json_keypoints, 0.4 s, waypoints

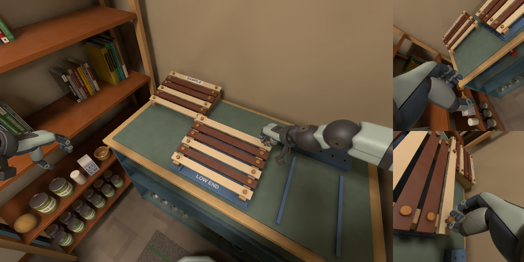R 536 -264 146, 20 -13 -97, 86 51 11, 9, tips 12 27 105, 20 49 106, 4 49 105, -8 36 47. L 398 379 257, 0 -1 -100, -94 34 -1, 45, tips 13 -11 104, 18 -68 105, 3 -68 106, -11 -68 102. Base. Head 0 49. Camera 133 0 671, 66 0 -75, 0 -100 0
{"right": {"points": [511.8, -247.9, 262.1, 523.4, -270.8, 144.0, 548.1, -256.2, 147.2], "thumb": [11.6, 27.3, 104.8], "index": [19.7, 48.6, 105.7], "middle": [4.5, 49.0, 104.6], "ring": [-8.2, 35.7, 47.4]}, "left": {"points": [397.3, 380.2, 376.8, 367.5, 389.9, 256.5, 428.1, 367.7, 257.0], "thumb": [12.6, -10.6, 104.3], "index": [17.6, -67.7, 105.1], "middle": [3.1, -67.8, 105.5], "ring": [-10.6, -68.1, 102.1]}, "base": [0.0, 0.0, 0.000], "head": [0.000, 0.851]}

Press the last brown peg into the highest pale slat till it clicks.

{"right": {"points": [525.5, -239.8, 268.7, 532.1, -264.5, 149.8, 566.3, -244.7, 154.3], "thumb": [12.6, 22.4, 104.7], "index": [19.3, 54.9, 105.2], "middle": [4.5, 55.8, 105.2], "ring": [-8.2, 34.2, 52.0]}, "left": {"points": [395.6, 380.0, 377.6, 365.9, 389.6, 257.3, 426.7, 367.4, 257.9], "thumb": [12.7, -10.2, 104.1], "index": [17.7, -67.5, 104.8], "middle": [3.1, -68.0, 105.6], "ring": [-10.6, -68.3, 102.1]}, "base": [-0.1, -0.1, 0.000], "head": [-0.002, 0.849]}
